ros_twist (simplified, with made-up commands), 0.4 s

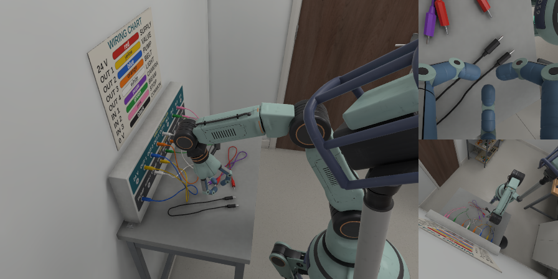R 402 81 75, -35 -15 -93, -80 56 21, 22, tips 0 -19 133, 17 9 132, -16 10 132. Base. Camera 131 664 829, 35 -68 -64, -89 -45 -2

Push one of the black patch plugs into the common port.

twist: {linear: {x: -0.011, y: 0.005, z: -0.018}, angular: {x: -0.05, y: -0.02, z: 0.31}}
gripper: {position: 0.022}
thumb: {thumb_x: 0.000, thumb_y: 0.000, thumb_z: 0.000}
index: {index_x: 0.000, index_y: 0.000, index_z: 0.000}
middle: {middle_x: 0.000, middle_y: 0.000, middle_z: 0.000}
cmd_vel: {linear: {x: 0.000, y: 0.000}, angular: {z: 0.000}}
